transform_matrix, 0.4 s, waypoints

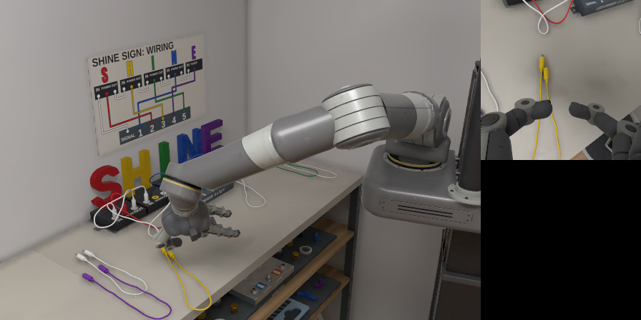R 581 216 86, 24 -47 -85, -74 -66 15, 23, tips 0 -24 158, 30 125 156, 0 22 160, -30 123 158. Base. Camera 57 1248 804, 31 -86 -40, -94 -34 -1
matrix: 0.630 -0.738 0.242 0.581 -0.591 -0.657 -0.468 0.216 0.505 0.151 -0.850 0.086; gripper: 0.023; thumb: 0.000 -0.024 0.158; index: 0.030 0.125 0.156; middle: 0.000 0.022 0.160; ring: -0.030 0.123 0.158
base: 0.000 0.000 0.000

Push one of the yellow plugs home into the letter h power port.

matrix: 0.728 -0.684 0.053 0.568 -0.661 -0.721 -0.208 0.238 0.180 0.116 -0.977 0.058; ring: -0.030 0.126 0.156
